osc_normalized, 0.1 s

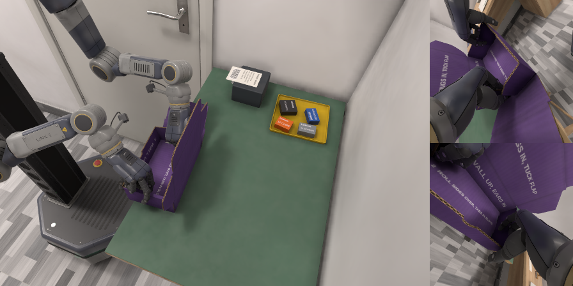R 465 -114 862, 7 -37 -93, 100 3 6, 45, tips 15 -5 125, 19 71 126, 5 40 63, -11 79 124, -21 37 55. L 515 88 840, 30 9 -95, -2 100 8, 0, tips 16 -38 123, 21 -51 126, 4 -49 125, -12 -45 120, -27 -48 108. Base. Camera 778 -391 1605, -19 56 -81, 94 35 2

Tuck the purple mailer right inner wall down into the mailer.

[0.002, -0.003, 0.016, 0.068, -0.001, 0.002, 0.09, 0.000, 0.000, 0.000, 0.002, 0.009, 0.002, 0.000, 0.000, 0.000, 0.004, -0.010, 0.000, 0.000, 0.000, 0.000, 0.000, 0.000, 0.000, 0.000, 0.000, 0.000, 1.00, 0.000, 0.000, 0.000, 0.000, 0.000, 0.000, 0.000, 0.000, 0.000, 0.000, 0.000, 0.000, 0.000, 0.000, 0.000, 0.000, 0.000, 0.000]
